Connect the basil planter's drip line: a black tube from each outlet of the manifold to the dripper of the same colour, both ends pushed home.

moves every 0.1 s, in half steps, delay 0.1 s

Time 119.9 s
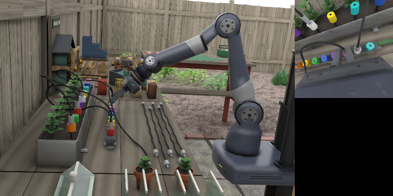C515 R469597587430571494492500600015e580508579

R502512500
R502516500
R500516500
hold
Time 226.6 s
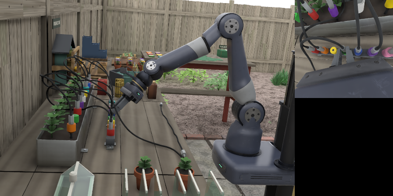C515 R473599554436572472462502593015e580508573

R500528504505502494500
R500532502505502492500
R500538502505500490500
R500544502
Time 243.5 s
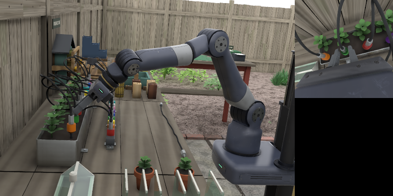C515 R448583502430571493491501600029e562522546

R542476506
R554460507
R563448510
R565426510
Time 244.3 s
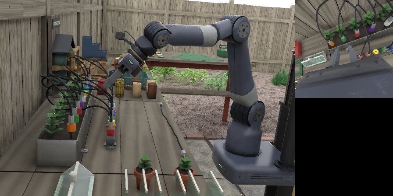C515 R472560505435575493498507600029e581510554

R561506514473530465500
R557518516473532465500
R555520515473532465500
R553520513473530467500
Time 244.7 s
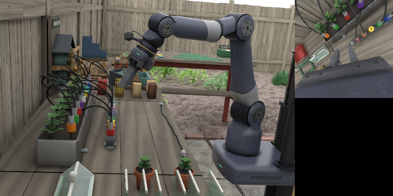C515 R487562508456589489528526592029e586507558

R555524513473530467500
R557526514473530465500
R557526516473530465500
R559530516473530467500
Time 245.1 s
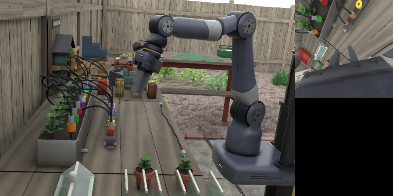C515 R497567511473594479552533579029e588506561

R561534514471530467500
R563540514471530467500
R565544516473530465500
R567548519473530465500
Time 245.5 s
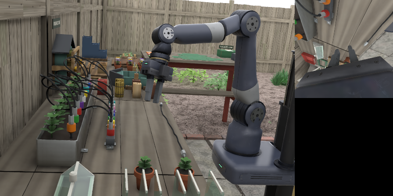C515 R511576514489592463577531556029e594504566

R565548518473528467500
R567548519473528467500
R567550519473530467500
R565550516473530467500
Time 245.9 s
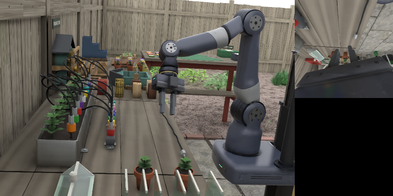C515 R525587518501584445593519531029e599503570

R559550514475528469500
R546554504480522474500
R533558495486514483500
R519546490493506491500
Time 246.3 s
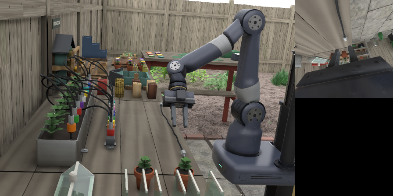C515 R537599519506572431599502511029e600503572

R509530489
R503514494
R500504500500500500500
hold
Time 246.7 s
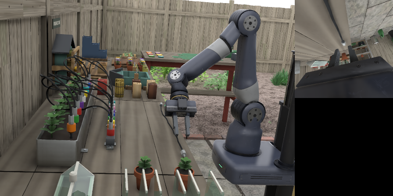C515 R539604517506571430600500509029e595504571

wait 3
R500500500
R498500500
hold
R500500500
hold
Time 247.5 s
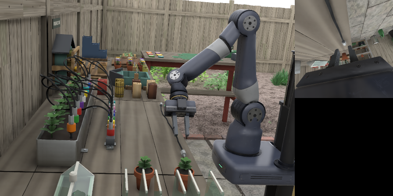C515 R538605517506571430600500509029e595504571

hold
R503510488500502500500
R505520472500504500500
R504528462500504500500
R504532460500504500500
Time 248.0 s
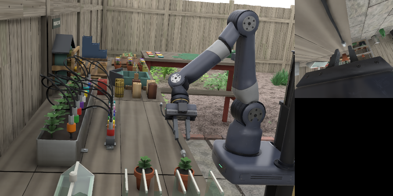C515 R539609512505571430600500507029e592505568

R504534464500504500500
R502530476
R503522488
R503514494
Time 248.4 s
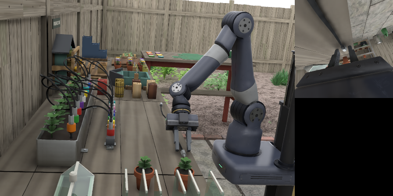C515 R540615506504571430600500505029e586506565

R500508498
hold
hold
R500502500500502500471
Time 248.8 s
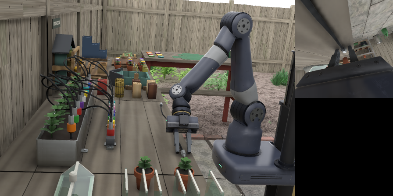C515 R540616506504571430600500505029e586507564

hold
R502502500500500498500
hold
hold
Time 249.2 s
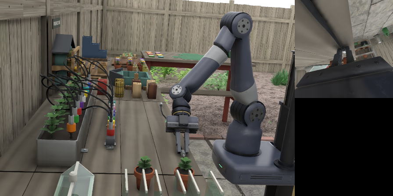C515 R539616506503571429600500505015e586507565

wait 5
R503482506
R501458514502498500500
R491434525505494507500
R481426534513488513500
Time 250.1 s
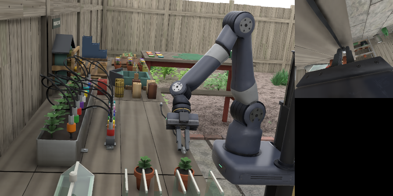C515 R539612507504571430600500505015e590505566

R468438537520482520500
R460456536526476525500
R455474534529472529500
R451484531531472531500
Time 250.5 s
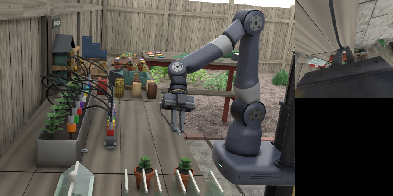C515 R533599514502580441597512519015e599503570

R451488529531470531500
R449488531531470531500
R447488533531470531500
R447486531531470533500
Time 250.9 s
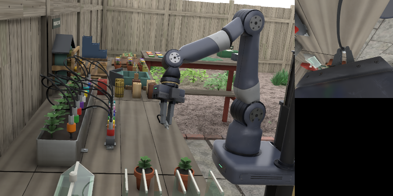C515 R520595522491593463583527548015e597503569

R447486529531472533500
R447486531531472533500
R447486531531470531500
R447484531531470531500
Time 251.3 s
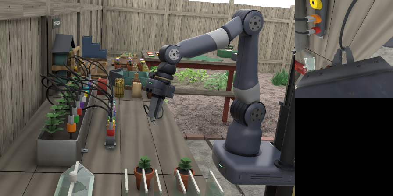C515 R508592528474595482562531572015e596504568

R445482531531470533500
R445482531533470533500
R445482529533472533500
R445482527531472533500
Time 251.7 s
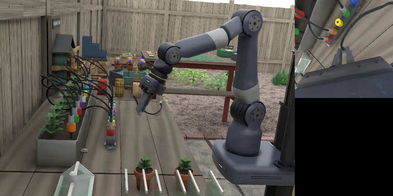C515 R498589534457590495539524589015e596504567

R445486527529472531500
R441492526527474529500
R437508524524476526500
R438524518520482522500
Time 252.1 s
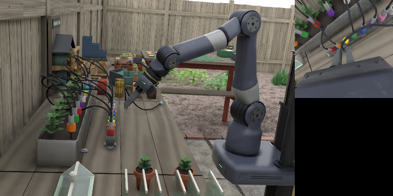C515 R483586540436577503512507599015e592505566

R451532511513490513500
R467530507
R485516505
R496504502
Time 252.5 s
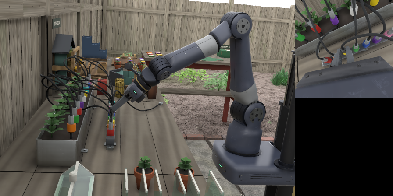C515 R474592542430571504505500600015e585507564

hold
R502500500
hold
hold
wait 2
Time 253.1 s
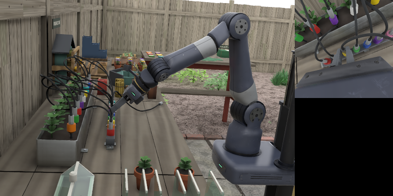C515 R474593542430571504505500600015e584507564

R502498502
hold
hold
hold
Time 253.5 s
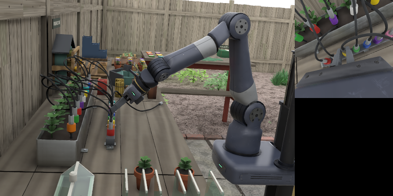C515 R474593542430571504505500600015e584507564

hold
hold
hold
hold
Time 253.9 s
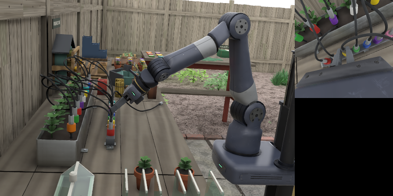C515 R474593542430571504505500600015e584507564

hold
R500502500
R500506500
R500510500
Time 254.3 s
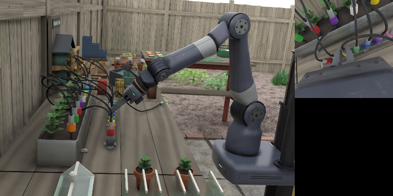C515 R474593542430571504505500600015e583507564

R500512500
R500512502500500502500
R502512502
R502510502
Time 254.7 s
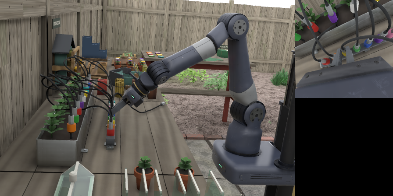C515 R473596542429571504505500600015e582508563

R502510500
R500512502500500498500
R500514502
R500514502
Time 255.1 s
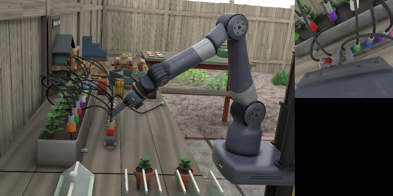C515 R474598541429571503505500600015e581508563

hold
hold
hold
hold
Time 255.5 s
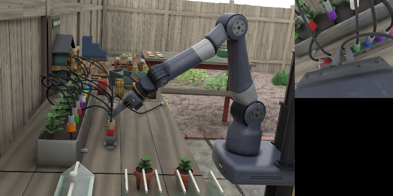C515 R474598541429571503505500600015e581508563

hold
hold
hold
hold
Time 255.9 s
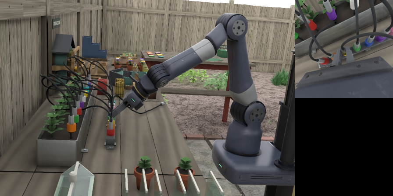C515 R474598541429571503505500600015e581508563

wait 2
R500514502500500496500
R498522502501500494500
R498528502
R498532502499500492500
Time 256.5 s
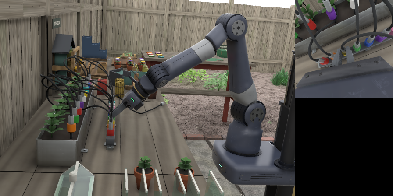C515 R474599541430571503505500600015e581509563

R498538502
R498536502499500492500
R498544502499500490500
R498550502499500488500
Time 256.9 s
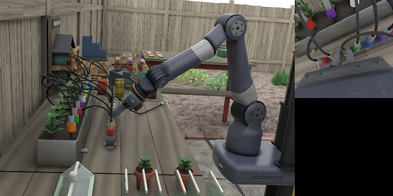C515 R473600541430572503505501600015e579509563

hold
R498548502501502488500
R498540504501502490500
R500528504501500494500
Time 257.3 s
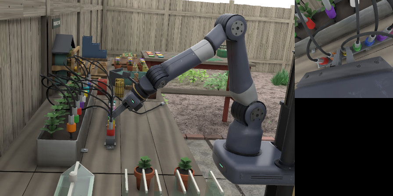C515 R473600541431572503505500600015e579509562

R500518504500500496500
R500508502500500498500
R500502502
R500498502500502500500
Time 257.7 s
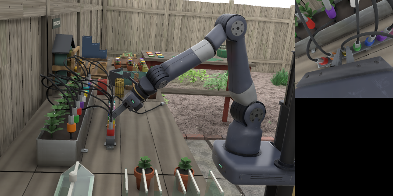C515 R473600541430572503505500600015e580509563

R500496502
hold
hold
R500498504500500502514
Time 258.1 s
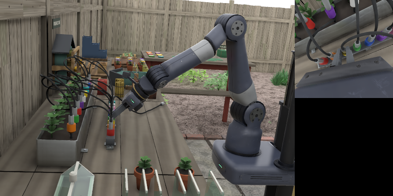C515 R473600541430572504505500600015e580509563

hold
R502500504500500502500
R506500503
R508498501
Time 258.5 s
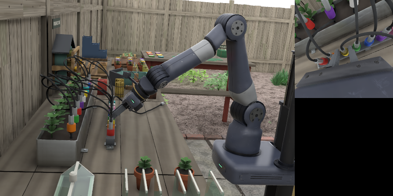C515 R474600542430571503505501600029e580509563

R512494499
R526486501
R542478502
R559468512504494496500
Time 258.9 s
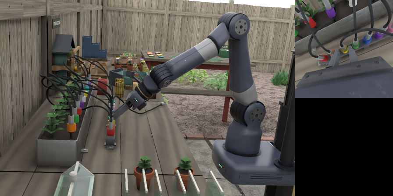C515 R478598542430571503505500600029e583507563

R568464527511488489500
R559470550518482482500
R547480571525474474500
R538484580529468471500
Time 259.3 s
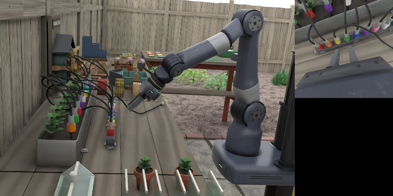C515 R491591550436577504494490599029e597503569

R534482582531466469500
R534482584531466469500
R534484584531468471500
R536488586531468471500
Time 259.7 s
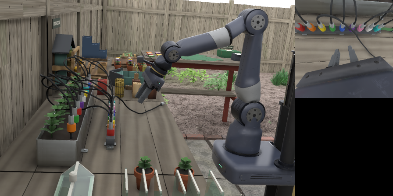C515 R498587568454588509466473590029e603502573

R534490588531468471500
R534494588533468471500
R534498586533468471500
R534502586531468469500
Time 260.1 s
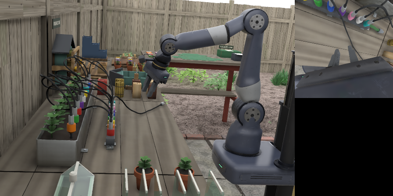C515 R506585586470593521439464571029e604502574

R532506586531468469500
R532512586533468471500
R532516586533468473500
R532518586533468471500
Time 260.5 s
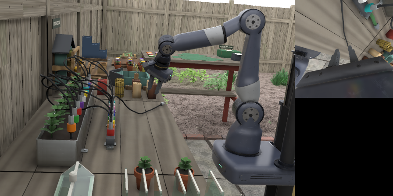C515 R514588607485591539415468541029e602503575

R532522586533468471500
R530524583531470471500
R530524583531470471500
R528524581531470473500
